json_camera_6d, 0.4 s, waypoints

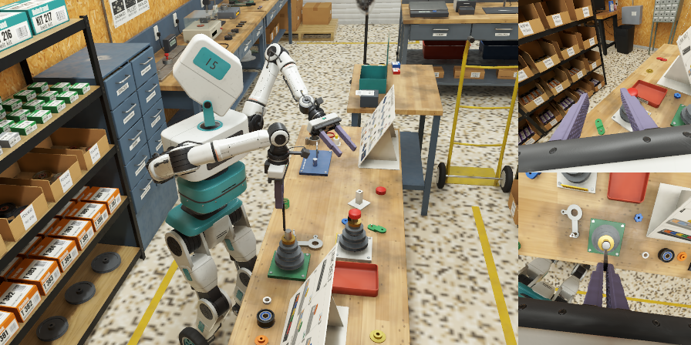R 68 105 1626, 4 86 52, -22 51 -83, 6. L 325 -84 1813, 52 72 -46, -84 33 -44, 60. Base. Camera 1203, -7 -86 -51
{"right": {"position": [0.068, 0.105, 1.626], "rotation": [0.976, 0.081, -0.203, -0.215, 0.510, -0.833], "gripper": 0.006}, "left": {"position": [0.325, -0.084, 1.813], "rotation": [0.166, -0.612, -0.774, -0.837, 0.328, -0.439], "gripper": 0.060}, "base": [0.000, 0.000, 0.000]}

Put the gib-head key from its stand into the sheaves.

{"right": {"position": [0.068, 0.113, 1.630], "rotation": [0.976, 0.081, -0.203, -0.216, 0.510, -0.833], "gripper": 0.000}, "left": {"position": [0.325, -0.084, 1.813], "rotation": [0.166, -0.612, -0.774, -0.837, 0.327, -0.439], "gripper": 0.060}, "base": [0.000, 0.000, 0.000]}
